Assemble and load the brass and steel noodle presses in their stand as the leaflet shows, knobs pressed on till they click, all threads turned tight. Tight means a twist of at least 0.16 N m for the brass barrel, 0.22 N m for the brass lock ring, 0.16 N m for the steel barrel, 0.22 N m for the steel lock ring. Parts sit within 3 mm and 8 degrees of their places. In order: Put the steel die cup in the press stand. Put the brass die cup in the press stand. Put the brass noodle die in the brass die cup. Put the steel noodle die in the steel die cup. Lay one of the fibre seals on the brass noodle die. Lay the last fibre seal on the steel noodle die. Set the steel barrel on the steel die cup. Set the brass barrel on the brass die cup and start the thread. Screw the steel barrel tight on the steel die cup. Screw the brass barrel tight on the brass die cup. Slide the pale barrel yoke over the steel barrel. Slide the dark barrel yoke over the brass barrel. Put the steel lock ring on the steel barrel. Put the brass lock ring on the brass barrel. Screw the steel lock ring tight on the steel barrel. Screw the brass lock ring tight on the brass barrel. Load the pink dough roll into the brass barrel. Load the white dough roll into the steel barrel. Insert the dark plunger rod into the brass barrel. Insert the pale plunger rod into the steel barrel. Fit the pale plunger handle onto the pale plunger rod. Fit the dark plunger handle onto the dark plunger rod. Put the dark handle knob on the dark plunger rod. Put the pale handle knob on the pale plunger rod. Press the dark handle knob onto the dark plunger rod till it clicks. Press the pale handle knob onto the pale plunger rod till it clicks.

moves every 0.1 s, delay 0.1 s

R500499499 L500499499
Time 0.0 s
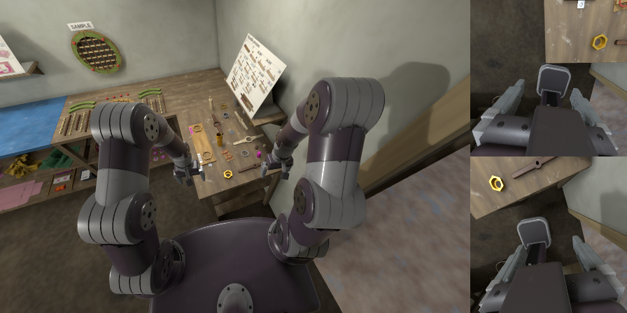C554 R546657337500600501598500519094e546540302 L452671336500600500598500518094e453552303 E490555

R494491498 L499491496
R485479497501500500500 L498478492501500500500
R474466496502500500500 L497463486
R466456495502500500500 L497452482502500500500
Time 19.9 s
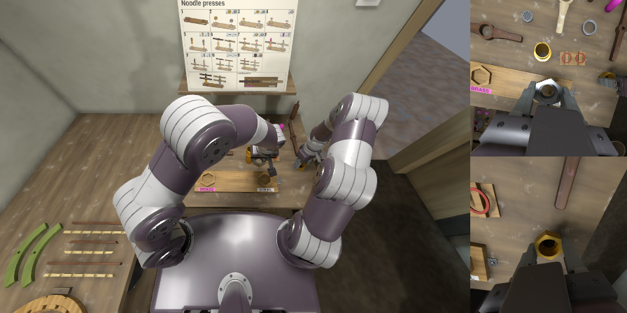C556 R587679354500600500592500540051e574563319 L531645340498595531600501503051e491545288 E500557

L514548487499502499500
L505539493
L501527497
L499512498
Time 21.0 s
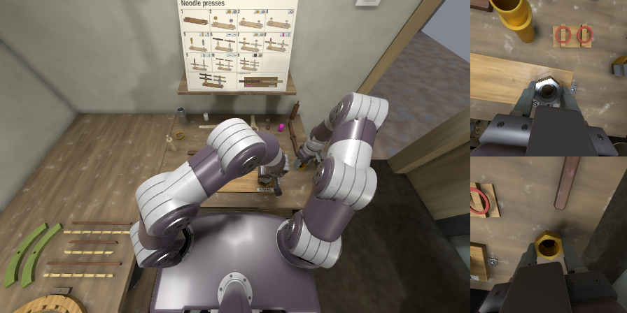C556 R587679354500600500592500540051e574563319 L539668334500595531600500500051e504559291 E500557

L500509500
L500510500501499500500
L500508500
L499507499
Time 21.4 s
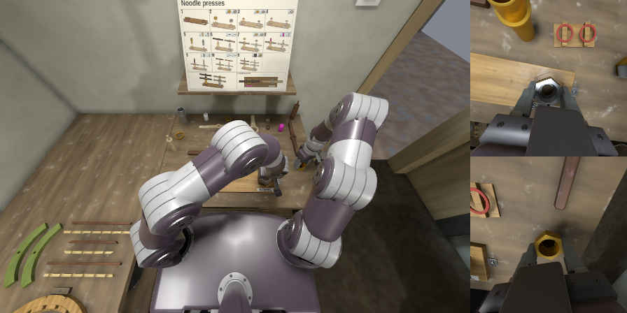C556 R587679354500600500592500540051e574563319 L539672334499595531600500502051e505561292 E500557

L499506498
L499503499
hold
L499499499
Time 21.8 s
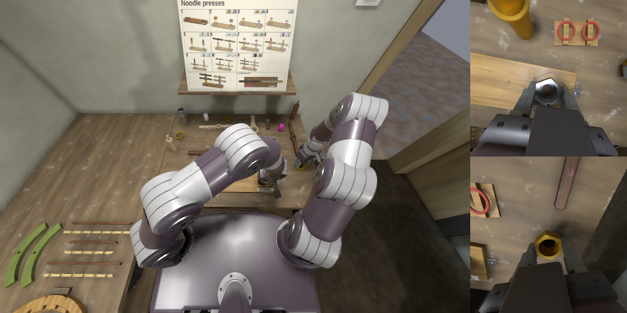C556 R587679354500600500592500540051e574563319 L539675334499595531600500502051e506563293 E500557

hold
L499499499500500500514
hold
hold
hold
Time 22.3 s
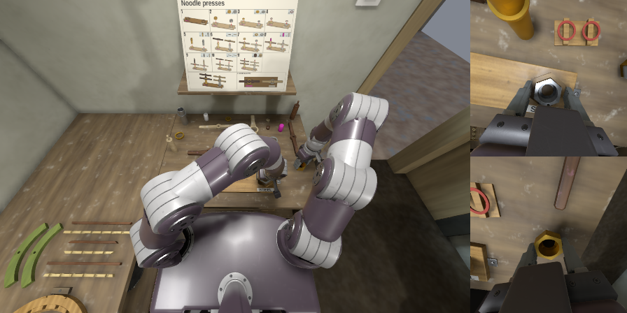C556 R587679354500600500592500540051e574563319 L539675334499595531600500502065e506563293 E500557

L499498499
L498489500
R499497499 L494479501499500500500
R497489499 L480473507498499500500
R493479499 L465471515497499500489
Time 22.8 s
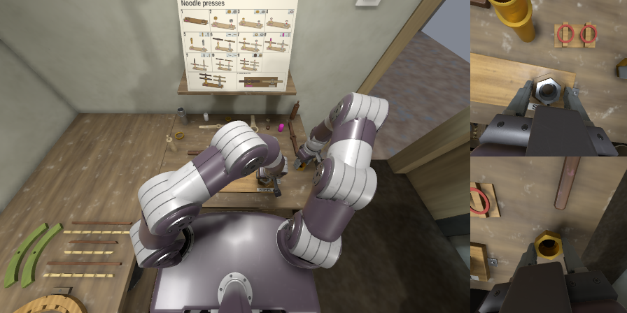C556 R587678354500600500592501540051e574563319 L538670335499595531600500502065e504560292 E500557

R476474496501502500500 L452474520496499500500
R459475493500504500500 L445478523495498500500
R445480491500505500500 L442481524494498500500
R438486489500505500500 L441483525494498500500
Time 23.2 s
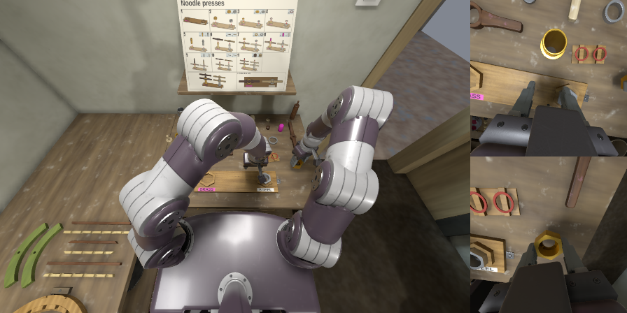C556 R578670352500600500593500537051e567555315 L520660342500597525600499503054e490550296 E500557

R436491488500506500500 L441485525495498501500
R436492488499506501500 L441485525495498501500
R435493488499507501500 L441485525494497501500
R434494488500507501500 L440485525494497501500
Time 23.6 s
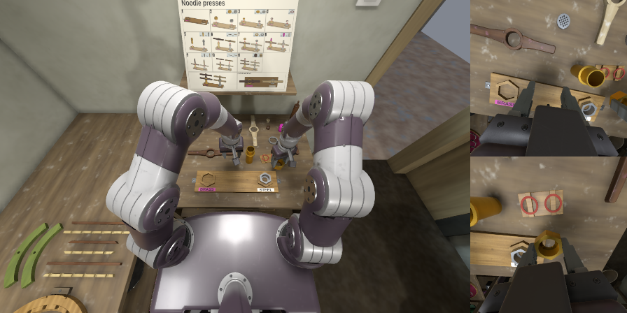C556 R552665347501600500596499529051e551550310 L496653353500599517600499506054e476545300 E500557

R434495488500507501500 L440486525494498500500
R434494488500507501500 L441486525495498500500
R434494488500507501500 L441487525495498501500
R434495488500507501500 L441490525495498501500
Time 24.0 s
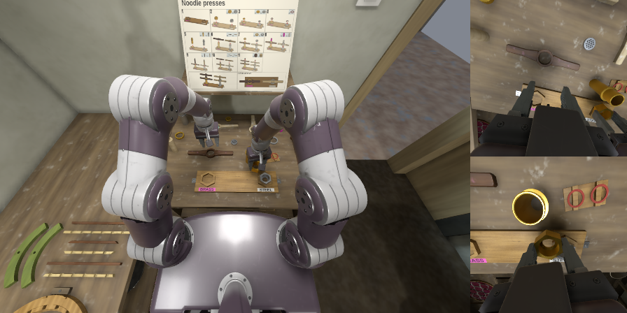C556 R528664343501600500598499520051e536548306 L474648362501600509600499509054e464545306 E500557

R435495489500507502500 L447495523496499501500
R435496488500507502500 L455501519497499501500
R435498487500506501500 L469507513498499501500
R437500488500505501500 L482511507
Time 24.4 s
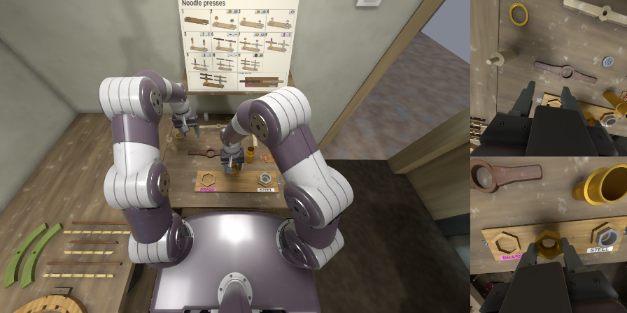C556 R497662337501600500600499509051e522550302 L449645373501600501599499511054e453551313 E500557

R443505490500505501500 L492508502
R454510492500504501500
R470514494
R486515496500501502500
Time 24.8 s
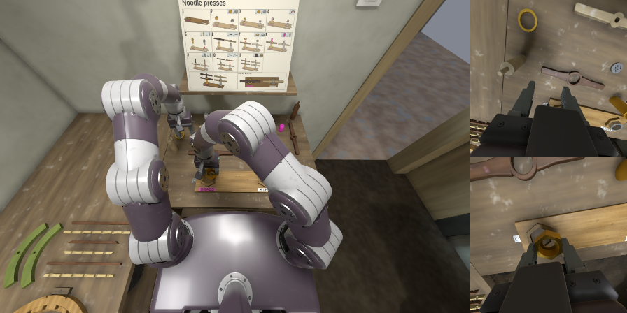C556 R473664332501600500600499502051e508557300 L444648375500600500599500511054e451554316 E500557

R496510499
hold
R501499499
hold
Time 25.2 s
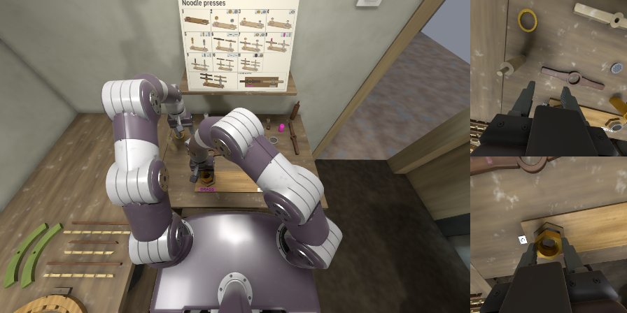C557 R469669332500600500600500501051e505561301 L444648375500600500599500511054e451554316 E500557

hold
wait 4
R502499499 L502499499
hold
L502499499
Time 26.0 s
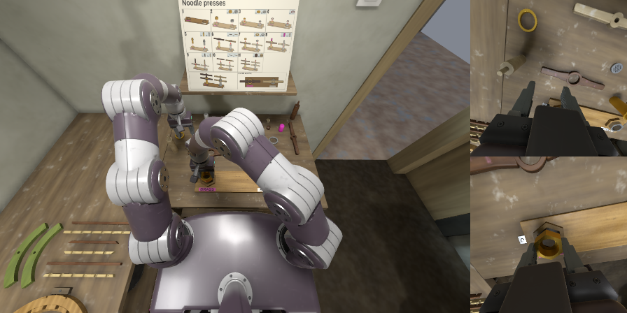C556 R470669332500600500600500501051e505561301 L444648375500600500599500511054e451554316 E500557

hold
hold
R501503499501501500500
R502507498
R502509498
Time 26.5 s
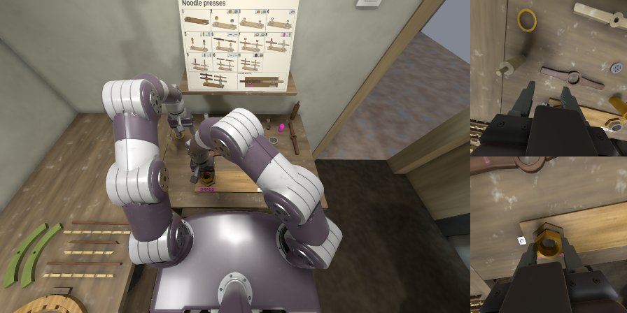C556 R470670332500600500600500500051e505561301 L444648375500600500599500511054e451554316 E500557

R501507499500500500500
R501507499
R501506499
R501504499
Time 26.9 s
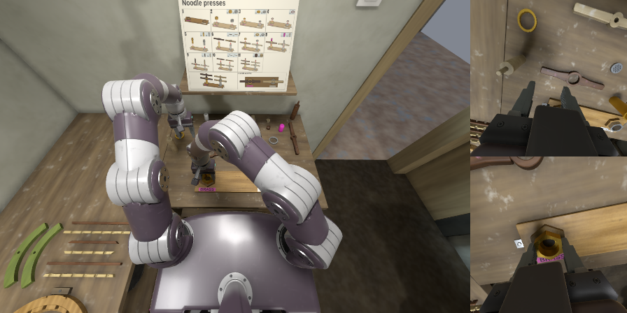C556 R470674331500600500600500500051e504564302 L444648375500600500599500511054e451554316 E500557

hold
hold
hold
R501499499500500500514
hold
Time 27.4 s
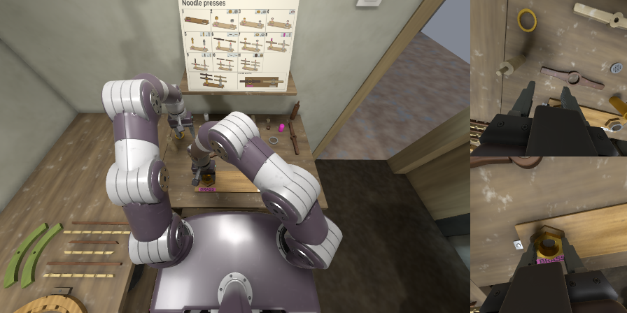C556 R470675331500600500600500500051e503565303 L444648375500600500599500511054e451554316 E500557

hold
hold
R501493500
R502482500
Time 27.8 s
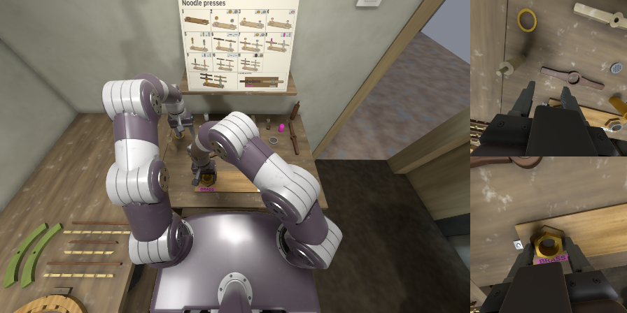C556 R470675331500600500600500500065e503565303 L444648375500600500599500511054e451554316 E500557

R510471506501501500500
R523463516
R535463525501501500489 L502494497499500500500
R542468531502501500500 L504486494
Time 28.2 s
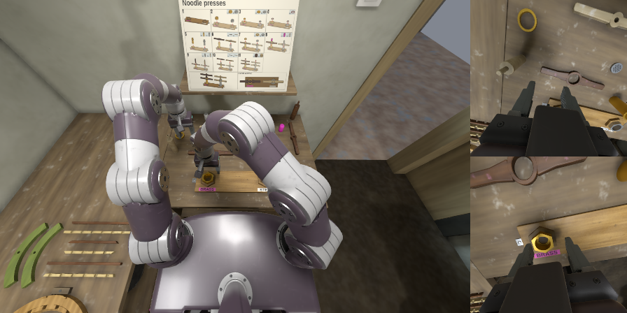C556 R476662336499600501600501499065e509557301 L444648375500600500599500511054e451554317 E500557

R547474534502501499500 L511486483498500500500
R549478535502502499500 L521494466495500500500
R551481536502502499500 L528505452493500499500
R551482536502502499500 L532514445492500499500
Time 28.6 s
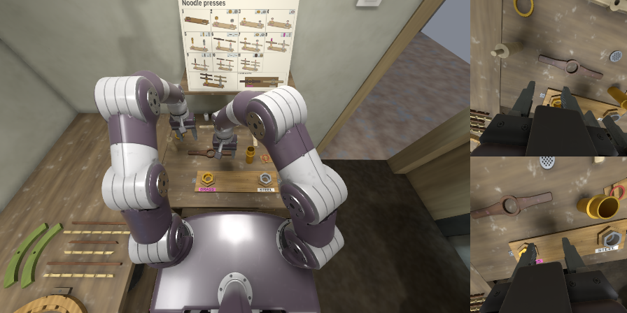C556 R495651351499600504600501497054e522550304 L450645365500600495599500511054e454549312 E500557

R552484536502501499500 L534520443491500499500
R551487537503501499500 L533522444491500499500
R548491535e513503508 L533524443491500499500e516497497
R543496530502502499500 L533524443491500499500
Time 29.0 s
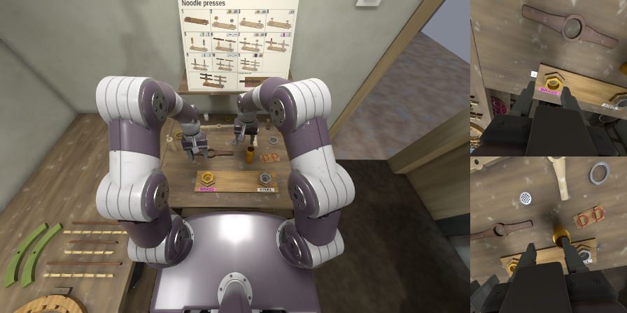C556 R516645367500600507600501495054e533549309 L464654342501599484599500511054e460546305 E500557

R533503523 L533524443491500499500
R521510514 L533525445491499498500
R510509507 L532524452492495498500
R504505502501500499500 L529521464493488498500
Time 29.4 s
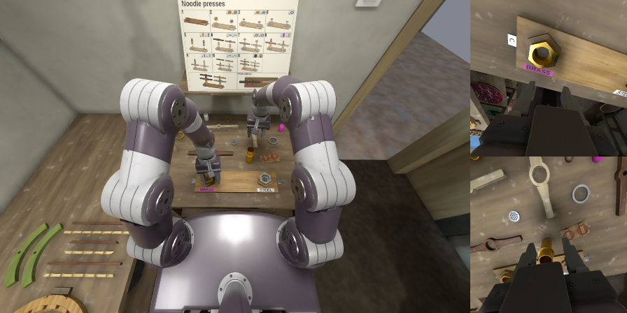C556 R527648376500600508600500494054e539553315 L478665319503596472599501512054e468547305 E500557

L524517483494482498500
R500499499501500500500 L517511505496479498500
L510506523496474497500
L505501536496466496500
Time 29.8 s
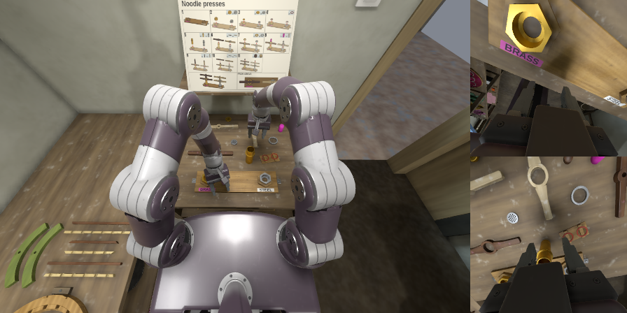C556 R528649376500600509600500494054e540554315 L488672315513593467593501538054e473553309 E500557

L501497543496461496500
L498495545496459496500
L497494545497458495500
L496493545498458494500
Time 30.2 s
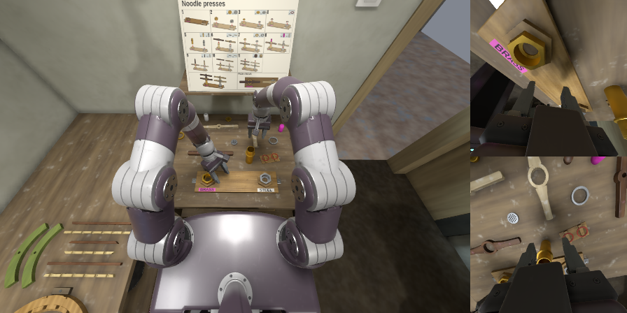C557 R528649376500600509600500494054e540554315 L488671333535590474558501582054e465557316 E500557

L496493544499458494500
L495494544499458494500
L494494545500458494500
L493493547502458494500
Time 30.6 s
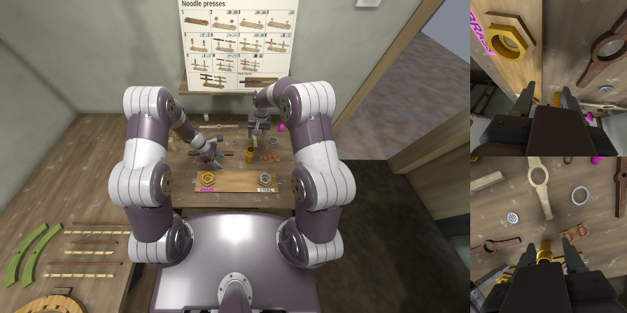C556 R528649376500600509600500494054e540554315 L486668352551586499500501600054e457558318 E500557

L493493547503458494500
L492493547504458494500
L491492550505458494500
L490492553507459494500
